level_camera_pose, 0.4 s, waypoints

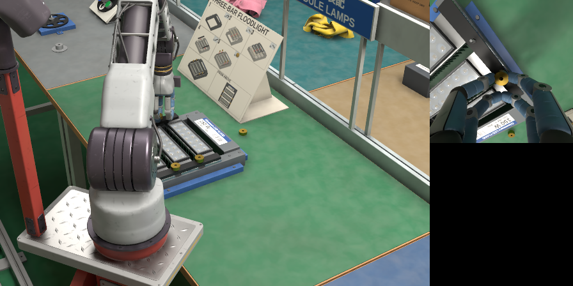R -151 1053 1704, 0 100 -1, 9 1 100, 17, tips 18 -16 146, 18 17 146, -18 6 142, -18 -5 142. Base. Camera 1128, 0 56 83, 100 0 0
R462763676500600499509501600017t500500500i500500500m500500500r500500500 B500500500

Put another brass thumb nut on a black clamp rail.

R460764672500600499588500547002t500518492i500474489m500487493r500513493
